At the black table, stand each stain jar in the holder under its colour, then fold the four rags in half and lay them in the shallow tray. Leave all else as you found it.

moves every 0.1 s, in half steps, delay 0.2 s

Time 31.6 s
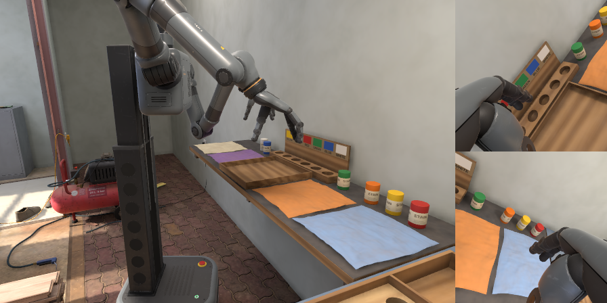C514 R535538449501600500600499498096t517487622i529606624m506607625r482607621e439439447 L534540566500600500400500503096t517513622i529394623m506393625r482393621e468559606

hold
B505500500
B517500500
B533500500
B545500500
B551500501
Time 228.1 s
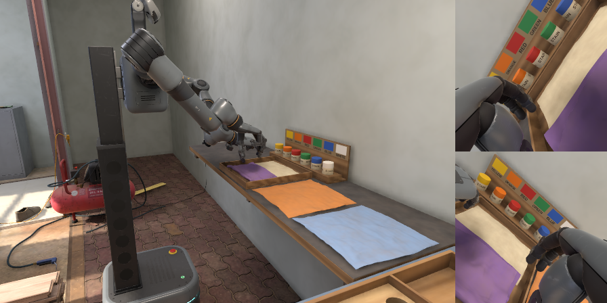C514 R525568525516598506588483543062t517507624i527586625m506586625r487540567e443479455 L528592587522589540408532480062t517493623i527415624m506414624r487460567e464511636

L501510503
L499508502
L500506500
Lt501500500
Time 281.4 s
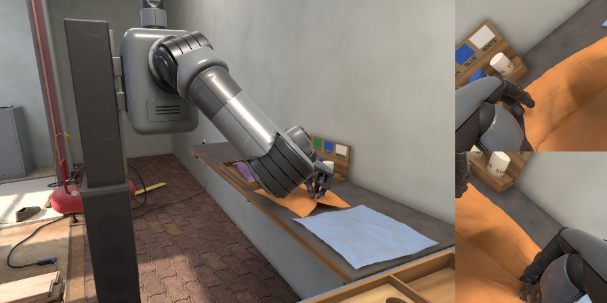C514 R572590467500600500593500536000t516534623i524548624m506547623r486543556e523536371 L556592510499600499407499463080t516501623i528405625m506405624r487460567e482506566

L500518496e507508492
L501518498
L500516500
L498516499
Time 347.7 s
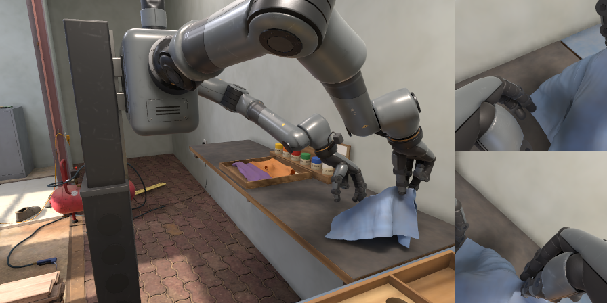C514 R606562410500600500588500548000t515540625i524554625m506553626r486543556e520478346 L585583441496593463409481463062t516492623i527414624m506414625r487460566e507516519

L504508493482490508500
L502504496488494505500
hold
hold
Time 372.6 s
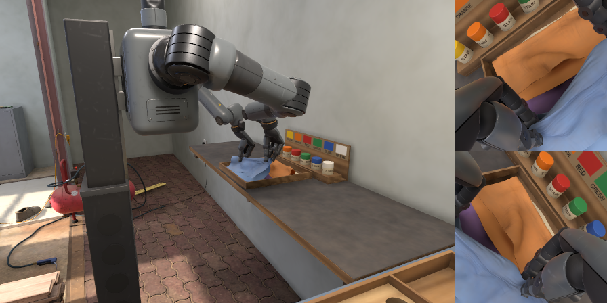C514 R542579536474594477571535561000t515540625i524554625m506553626r486543556e542511441 L516590568469594484417465456000t517462624i524449625m506451625r486457556e440480582

R500500500
hold
hold
R503504499501504498500 L502502501500504500500
R504508500501506498500 L506504501499508502500
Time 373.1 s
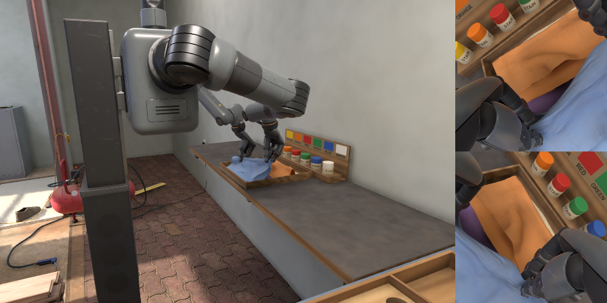C514 R542580537474594477571534561000t515540625i524554625m506553626r486543556e541511441 L516590568469594485417466457000t517462624i524449625m506451625r486457556e440480582

R504512500502508496500 L508506502499514502500
R506516501503510495500 L510506503499516502500
R508520502503512495500 L511506504499518502500
R508518502505512496500 L511508504500518504500
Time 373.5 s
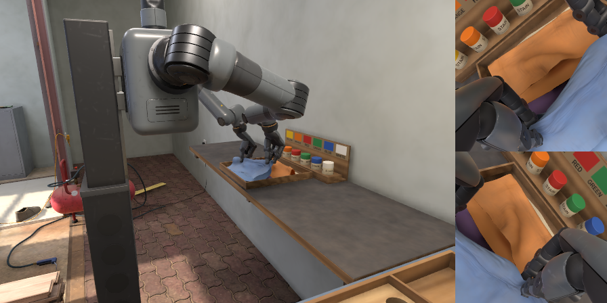C514 R543582537475595480575532558000t515540625i524554625m506553626r486543556e541512441 L517591568467594486414465463000t517462624i524449625m506451625r486457556e442481582

R508518502505512496500 L511508501500518504500
R509520500503512495500 L511506504499518502500
R509520500503512495500 L512508502499518502500
R506518501503512495500 L510508503498518504500
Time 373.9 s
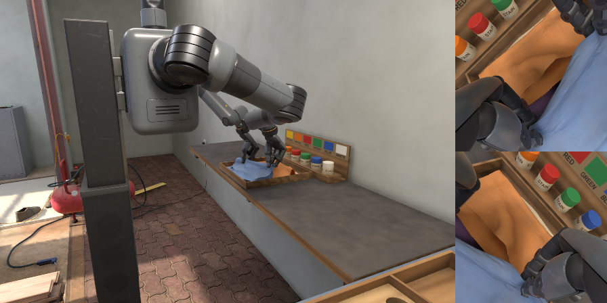C514 R545587537477596485582528550000t515540625i524554625m506553626r486543556e539515442 L520593569463592491410462477000t517462624i524449625m506451625r486457556e446482581

R506514501502508496500 L508506502499514502500
R504510500502506496500e498500504 L506504501500510500500
R502506501 L503502499
hold
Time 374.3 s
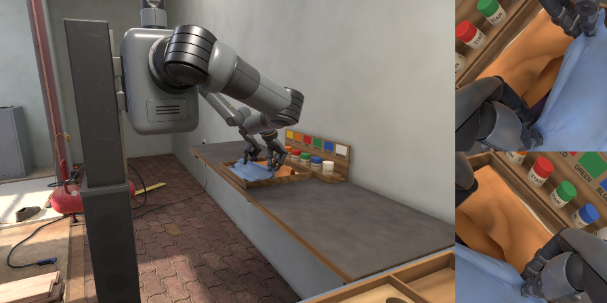C514 R547590538478597488586525545000t515540625i524554625m506553626r486543556e538517442 L522594570461592494409460487000t517462624i524449625m506451625r486457556e449483581

hold
hold
R497490496501498503500 L497492501501498503500
R494478494498496504500 L494484499501496503500
R489468494497494505500 L491478495500492500500
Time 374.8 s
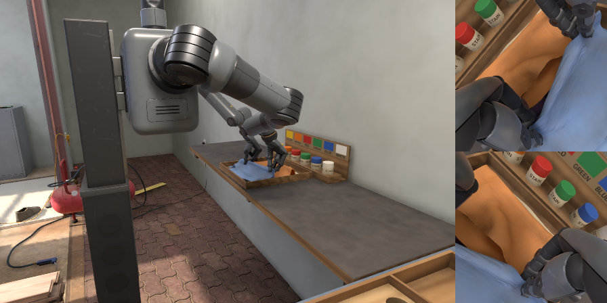C514 R547590538479597489586524545000t515540625i524554625m506553626r486543556e538516443 L522594570461592494409460488000t517462624i524449625m506451625r486457556e450483581

R486462492496492507500 L487474495500490500500e484482500
R484462491496492507500 L485472494500488500500e482478499
R482464490496492507500 L485474494499488502500
R481468489496492507500 L486478492499488502500
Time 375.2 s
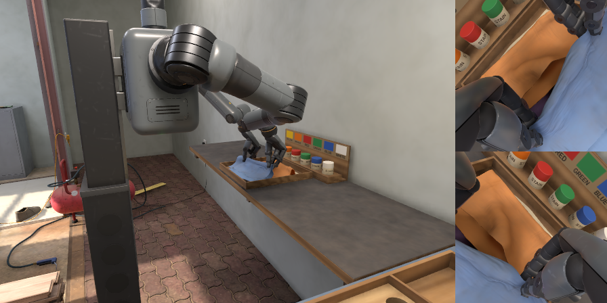C514 R544584537476596486583528548000t515540625i524554625m506553626r486543556e540514441 L520590569460591493410459483000t517462624i524449625m506451625r486457556e447480581

R479470488497490505500 L486478492500488500500
R475472487495490504500 L486480492500488500500
R473472487494490506500 L483482493500488500500
R471474486496488507500 L484484491499486502500
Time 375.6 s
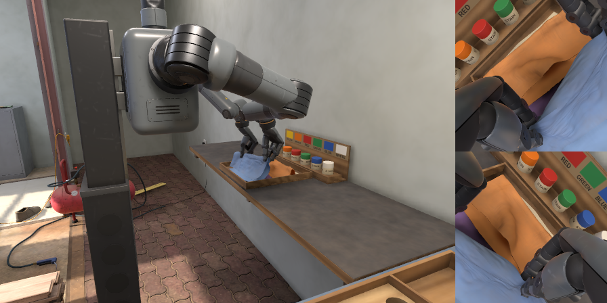C514 R540577534473595482578533553000t515540625i524554625m506553626r486543556e543511439 L517585568461591489412459474000t517462624i524449625m506451625r486457556e442477581

R472478485497488505500e509488491 L484488491499486502500
R472484485495490504500e507488495 L484490491500488500500
R471490486495492504500 L482494490500488500500
R473492487498494504500 L480496491500490500500
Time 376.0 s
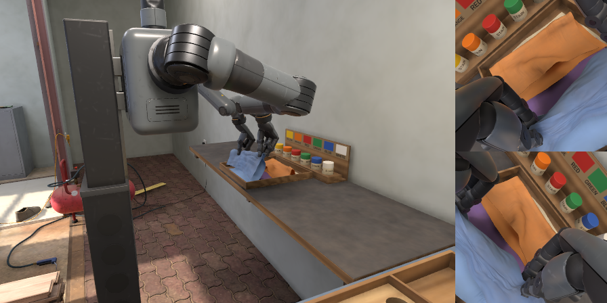C514 R534571531471593477572537558000t515540625i524554625m506553626r486543556e544509437 L514581566462591485416459466000t517462624i524449625m506451625r486457556e438475581

R474494486499494502500 L481496489500492500500
R475496484499494502500 L481498489499492502500
R475496487497496501500 L481498489499492502500
R481498489497496501500 L484500491500494500500
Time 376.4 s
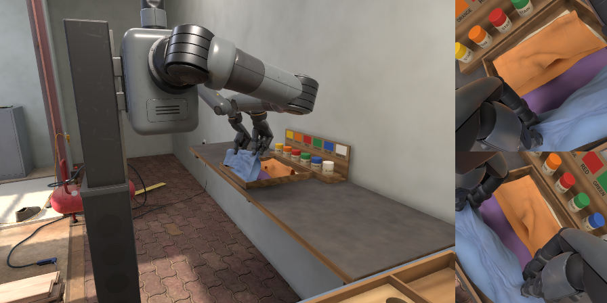C514 R527569528470592474568540561000t515540625i524554625m506553626r486543556e545509436 L510580563463591482418459459000t517462624i524449625m506451625r486457556e434474580

R484500491 L487500495500496500500
R491500495
hold
hold
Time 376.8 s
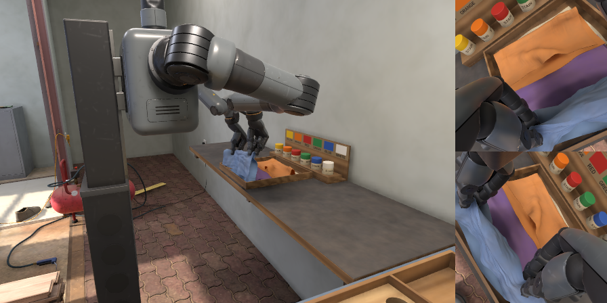C514 R523569526470591472566541563000t515540625i524554625m506553626r486543556e545509435 L506580561464591480421459455000t517462624i524449625m506451625r486457556e431473580

R500492500 L500492500
R496486500500498500500 L498484499
R494484499 L496480498501498498500
R496486498 L498482499
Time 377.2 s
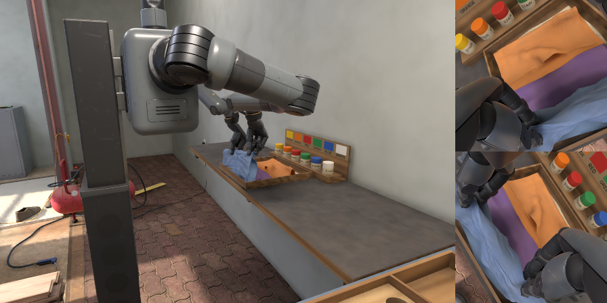C514 R523568526470591472566541563000t515540625i524554625m506553626r486543556e545509435 L506579561464591480421459455000t517462624i524449625m506451625r486457556e431473580

R499490497 L499488497
hold
R500500500
hold
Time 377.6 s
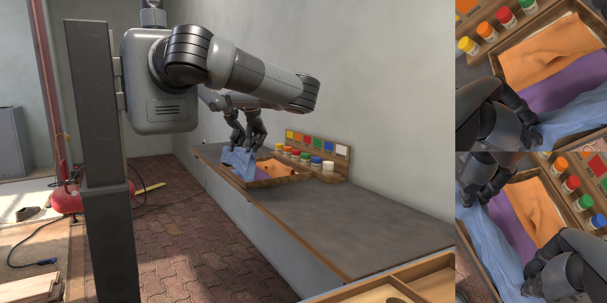C514 R522565526471591472566541563000t515540625i524554625m506553626r486543556e546508435 L506576561465591480421460454000t517462624i524449625m506451625r486457556e429472579

hold
hold
L500500500
hold
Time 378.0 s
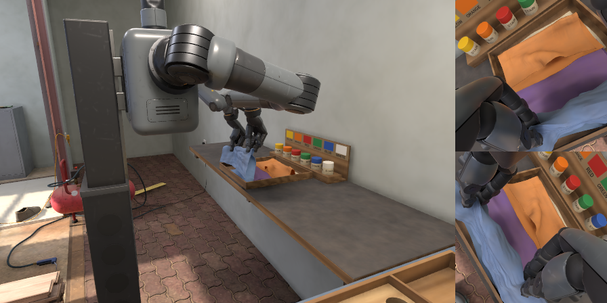C514 R522565526471591472566541563000t515540625i524554625m506553626r486543556e546508435 L506576561465591480421459454000t517462624i524449625m506451625r486457556e429472579

hold
hold
hold
hold
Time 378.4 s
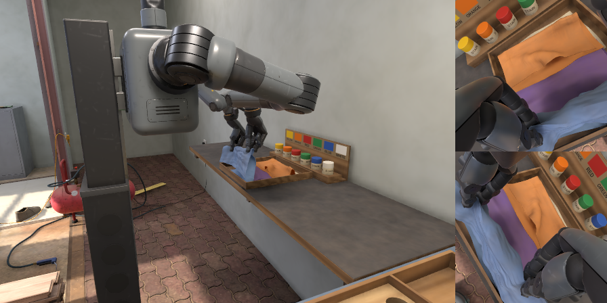C514 R522565526471591472566541563000t515540625i524554625m506553626r486543556e546508435 L506576561465591480421459454000t517462624i524449625m506451625r486457556e429472579

R500506500 L500506500
R503512499 L500514500
R506520501 L502522501500502500500
R510524503 L504526502
R513522505503502499500 L505524503498504499500
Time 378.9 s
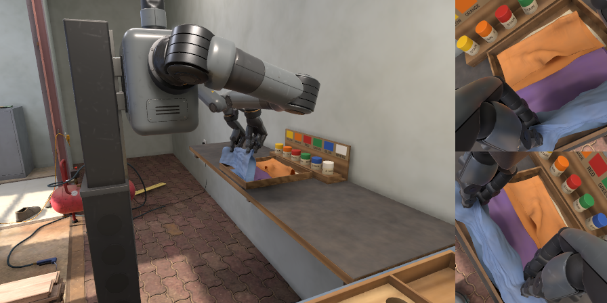C514 R522567526470591472566541563000t515540625i524554625m506553626r486543556e546509435 L506577561465591480421459454000t517462624i524449625m506451625r486457556e430472580

R517520507503504499500 L507520504498504499500
R523518508504504497500 L510518503500506500500
R526518510504504497500 L511516506502506501500
R528518511502506496500e497500505 L513514505500508500500
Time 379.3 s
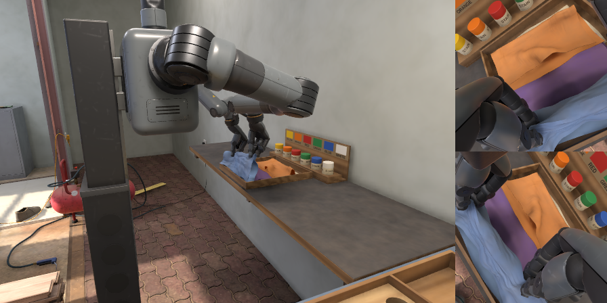C514 R525572527470592473567540562000t515540625i524554625m506553626r486543556e545511435 L507582562464591480420459457000t517462624i524449625m506451625r486457556e433475580

R526518510502506496500e497500505 L515514506500508500500
R525518509505508496500e498502504 L513516505500510500500
R523522508505510496500 L515516506500512500500
R523522508505510496500 L515514506501512498500
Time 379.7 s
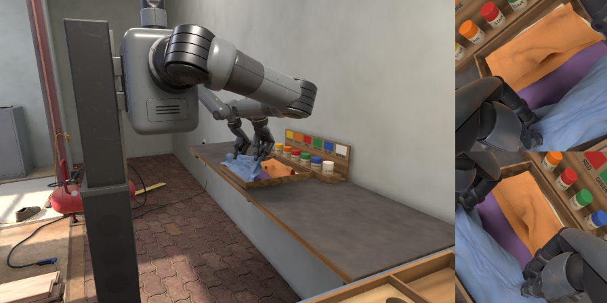C514 R531576529471593476570537560000t515540625i524554625m506553626r486543556e544511436 L510586563463591482417459461000t517462624i524449625m506451625r486457556e437477581

R520524509504510493500 L517514507501514498500
R519522508504510493500 L515514506500514500500
R517522507504510493500 L513514505500514500500
R515524506505510496500 L511512504500514500500e523502499
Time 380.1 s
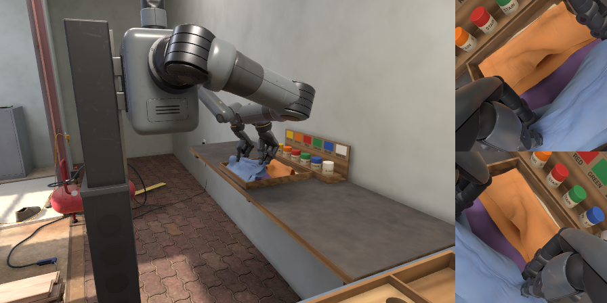C514 R536581531473594481576533556000t515540625i524554625m506553626r486543556e543513437 L513589564462591486414459470000t517462624i524449625m506451625r486457556e441479581

R513526505505510496500 L511512504501516498500
R511526504504510493500 L512512502501516498500
R510524503504510493500 L507514504500514500500
R508518502503508495500 L505510503500512500500
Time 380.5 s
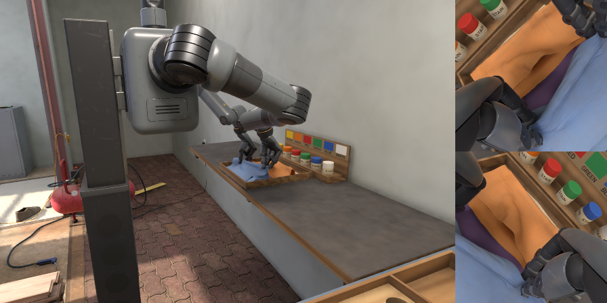C514 R539586533475596485581529551000t515540625i524554625m506553626r486543556e541516438 L516592566461591491411459480000t517462624i524449625m506451625r486457556e445480581

R505514503502506496500 L504506502500508500500
L503502499500504500500
hold
hold
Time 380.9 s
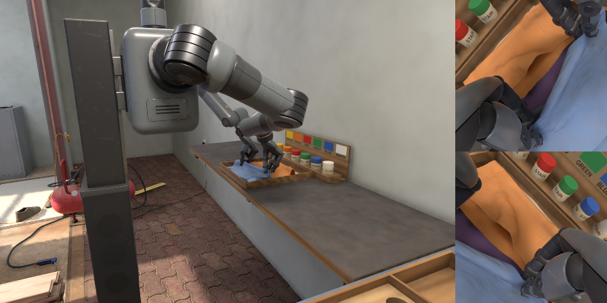C514 R541591534478597489585524546000t515540625i524554625m506553626r486543556e540518438 L517595566460591494410459488000t517462624i524449625m506451625r486457556e448481581

Rt504525490
Rt503517494i499493497m500494495r500499503
Rt502500498i500504499m500505498r500499505
Rt502489499i501513501m500512499r500498509
Rt502486499i501514500m500512499r500498508
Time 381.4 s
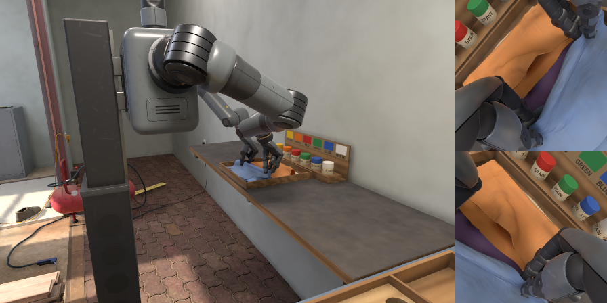C514 R541591534479597489586524546000t515541625i524554625m506554626r487542557e539518438 L517595566460591494409459488000t517462624i524449625m506451625r486457556e448481581

Rt501486499i501510499m500510500r500499505
Rt500493500i500503499m500504500r500500502
Rt499498500m500501500r500500501
Ri500499500m500499500
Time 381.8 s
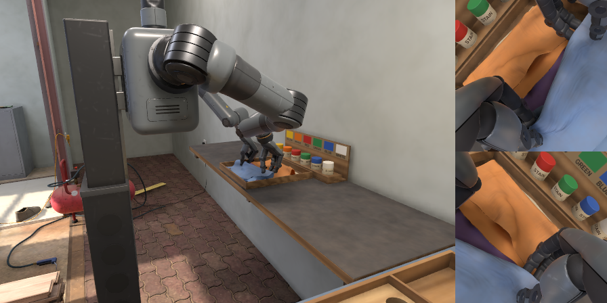C514 R541591534479597489586524546022t517528623i525567625m506566624r487540566e540518438 L517595566460591494409459488000t517462624i524449625m506451625r486457556e448481581

hold
hold
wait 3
R500494500t500494500i501506500m500507500
R501486498t500488500i501511500m500512500
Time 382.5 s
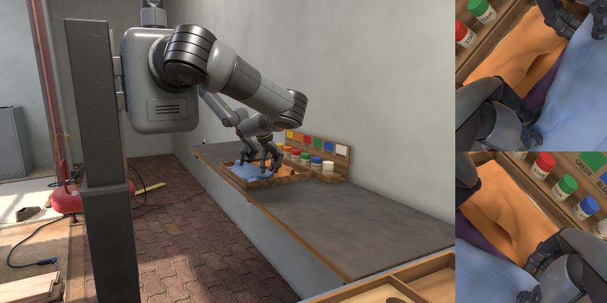C514 R541591534479597489586524546022t517527623i525567624m506566624r487540567e540518438 L517595566460591494409459488000t517462624i524449625m506451625r486457556e448481581

R503476499t500484500i501516500m500516500
R503470499
R500468496499498502500
R501468494499496502500i500502500
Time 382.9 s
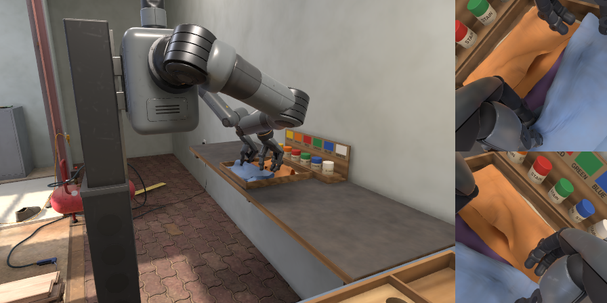C514 R542587534479597489586524546048t516515624i526579625m506579624r487540567e540517438 L517595566460591494409459488000t517462624i524449625m506451625r486457556e448481581

R501466494500496500500e514482492
R500468491500496500500e515480490
R500470488500496500500
R498470487500494500500
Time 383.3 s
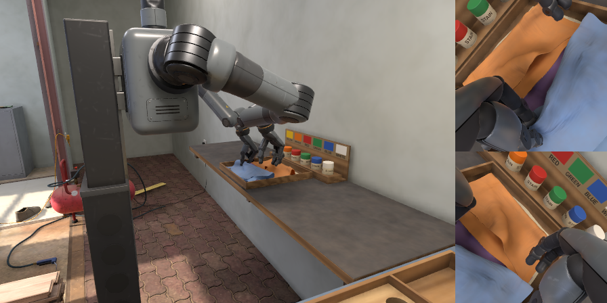C514 R542580533479597488584524548056t516510623i527583625m506583624r487540567e543514436 L517595566460591494409459488000t517462624i524449625m506451625r486457556e448481581

R500472484500494500500
R498472483500496500500
R497474480497496501500
R497474480497496501500
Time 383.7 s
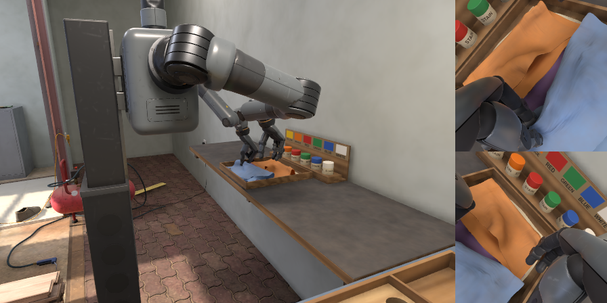C514 R542573530479597488583524551056t516510623i527583625m506583624r487540567e546511433 L517595566460591494409459488000t517462624i524449625m506451625r486457556e448481581

R497474480500496500500
R496476477500496500500
R497478476500496500500
R497480476500496500500
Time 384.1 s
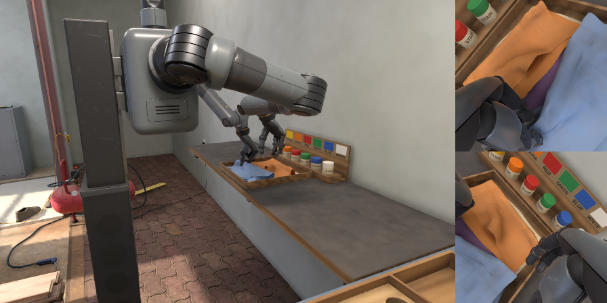C514 R541568525480597487581524554056t516510623i527583625m506583624r487540567e548509428 L517595566460591494409459488000t517462624i524449625m506451625r486457556e448481581

R496486482499496502500
R497492489
hold
R500498500
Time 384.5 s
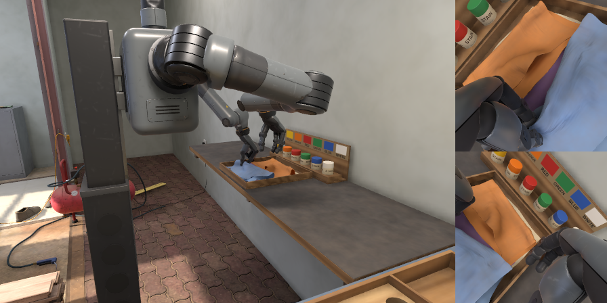C514 R540564521480597486579524556056t516510623i527583625m506583624r487540567e550507424 L517595566460591494409459488000t517462624i524449625m506451625r486457556e448481581

hold
hold
L500500496500498500500
L500498491500494500500
L500496487500488500500
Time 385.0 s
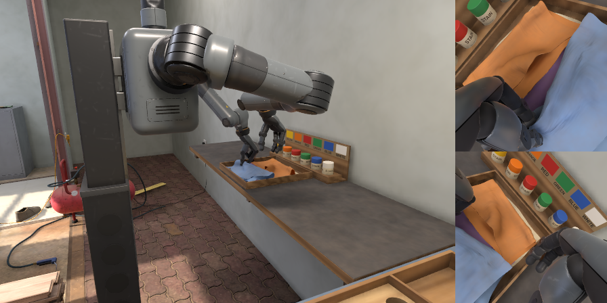C514 R540563521480597486579525556056t516510623i527583625m506583624r487540567e550507423 L517595566460591494409459488000t517462624i524449625m506451625r486457556e448481581

L501496485500484500500
L502496483500484500500
L501496482500484500500
L502496480500482500500
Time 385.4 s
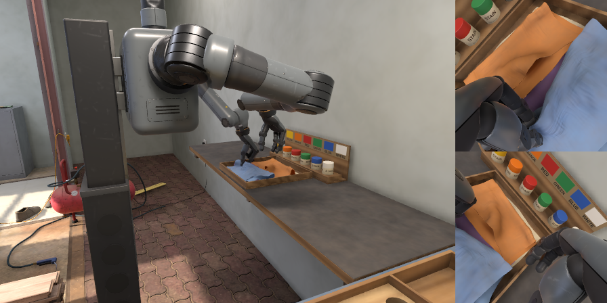C514 R540564521480597486579525556056t516510623i527583625m506583624r487540567e550507423 L517594564460591491411459481000t517462624i524449625m506451625r486457556e447482581

L502496483500484500500
L500496487500488500500
L500498491
L500500496500498500500
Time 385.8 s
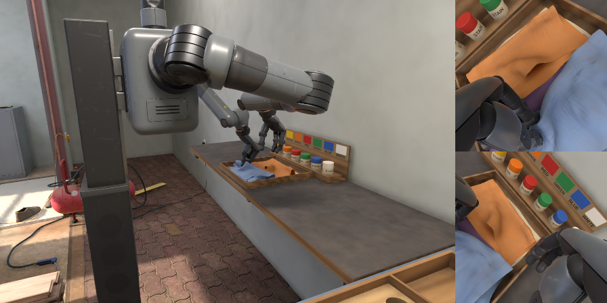C514 R540564521480597486579525556056t516510623i527583625m506583624r487540567e550507423 L518593560462591487414460469000t517462624i524449625m506451625r486457556e447482581

hold
hold
L501500503500504500500
L503500504500508500500
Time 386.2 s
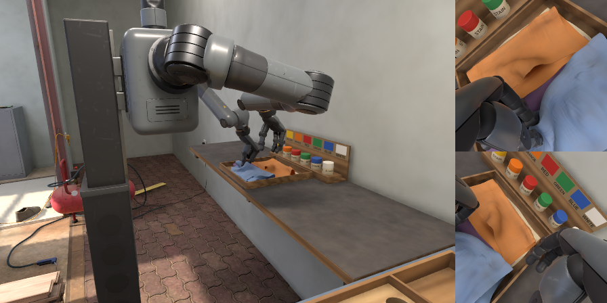C514 R540564521480597486579525556056t516510623i527583625m506583624r487540567e550507423 L518593559462591486415460467000t517462624i524449625m506451625r486457556e447483581

L504500505500514500500
L504502505500520500500
L504502505500522500500
L503502506500520500500
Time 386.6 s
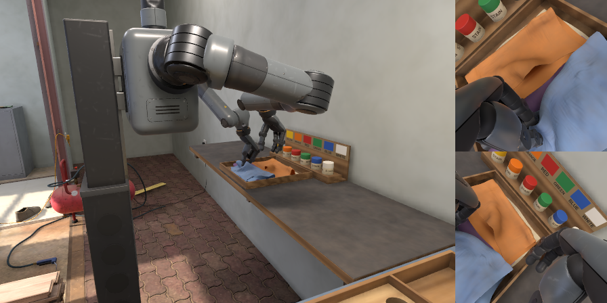C514 R540564521480597486579525556056t516510623i527583625m506583624r487540567e550507423 L519593559461591488413459472000t517462624i524449625m506451625r486457556e448483581

L505502507500520500500
L506502506500520500500
L505500503500516500500
L503500504500510500500e510490499
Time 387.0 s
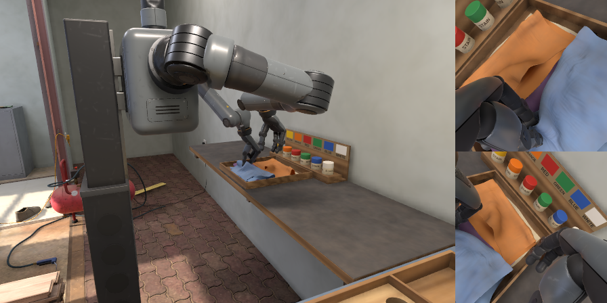C514 R540564521480597486579525556056t516510623i527583625m506583624r487540567e550507423 L519594561460591494410459487000t517462624i524449625m506451625r486457556e449482581

Le505494498
Re503496499
hold
R500498500
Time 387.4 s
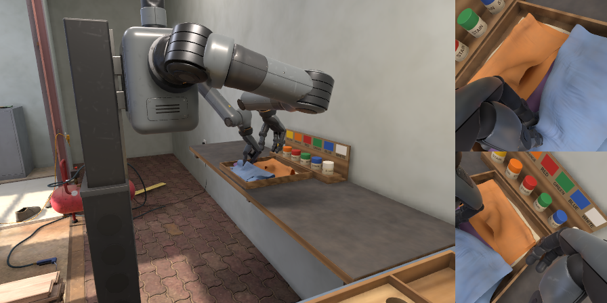C514 R540564521480597486579525556056t516510623i527583625m506583624r487540567e550507423 L520594562459591497409459494000t517462624i524449625m506451625r486457556e451481581

Lt503477491i499514495
Lt502485494i499507497m500503497r500501502
Lt501500498i501492501m500491499r500501505
Lt500510499i501486500m500484500r500502509
Lt500512500i501484501m500482501r500501508
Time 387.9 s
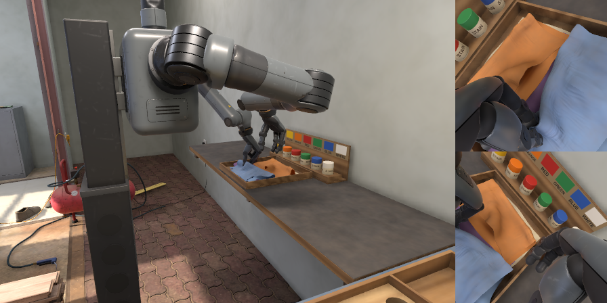C514 R540564520480597486579525556056t516510623i527583625m506583624r487540567e550506423 L520594562459591497409459494000t517462624i524449625m506451624r486458557e451481581

Li501487499m500487501
Li501495499m500494500
Li500499499
hold
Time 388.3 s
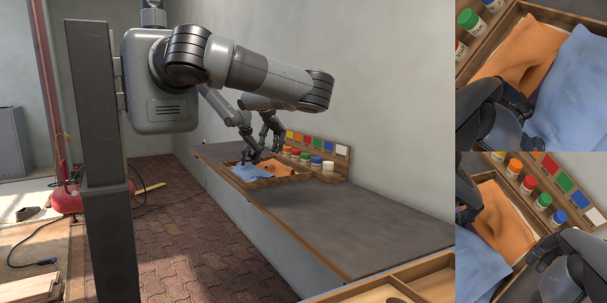C514 R540564520480597486579525556056t516510623i527583625m506583624r487540567e550506423 L520594562459591497409459494021t517472624i525434625m506434624r487459566e451481581

Lm500499501
Lr500501501
hold
hold
Lm500498501
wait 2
L502494501t500504500i500496500m500494500
L502486501501500498500t500510500i501490500m500487500
